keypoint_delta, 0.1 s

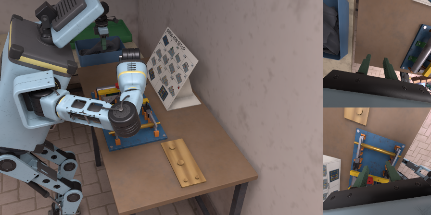R -107 841 1187, 0 100 1, -65 1 -76, 49. L -310 855 1726, -1 100 0, 33 0 -94, 36. Base. Camera 1036, 1 60 80, 100 -2 0

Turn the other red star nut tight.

R515490459500500499500500499 L500500500 B500500500
